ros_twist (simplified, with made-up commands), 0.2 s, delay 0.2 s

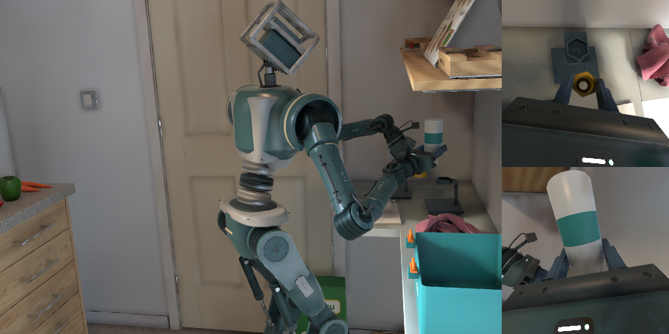R 494 -244 259, 95 18 25, 19 -98 0, 55. L 558 -101 148, 35 -52 -77, -82 -57 1, 39. Base. Camera -775 -1600 675, 40 89 -24, 90 -42 -6

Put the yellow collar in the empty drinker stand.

right_twist: {linear: {x: 0.000, y: 0.000, z: 0.000}, angular: {x: 0.00, y: 0.00, z: 0.00}}
right_gripper: {position: 0.052}
left_twist: {linear: {x: 0.082, y: -0.063, z: 0.000}, angular: {x: -0.01, y: 0.01, z: 0.52}}
left_gripper: {position: 0.036}
cmd_vel: {linear: {x: 0.000, y: 0.000}, angular: {z: 0.00}}
